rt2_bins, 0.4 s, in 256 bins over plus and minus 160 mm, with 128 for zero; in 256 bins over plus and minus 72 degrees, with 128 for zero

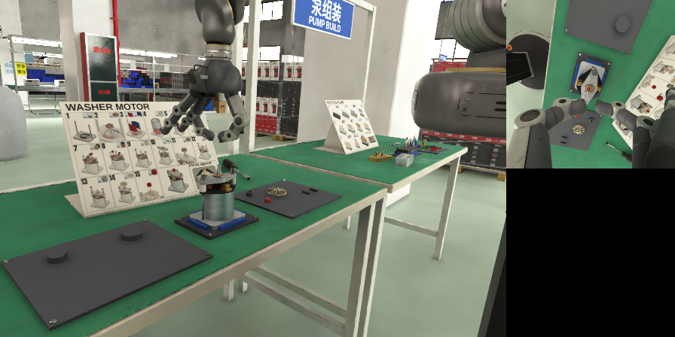R 562 6 198, 1 0 -100, 100 -8 1, 12, tips 0 -19 158, 30 124 157, 0 17 160, -30 124 157. Base. Camera 184 688 328, 37 -90 -24, -92 -39 5

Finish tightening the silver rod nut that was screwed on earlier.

0 122 109 126 128 129 155 234 128 128 128 128 128 128 128 128 128 128 128 128 128 128 128
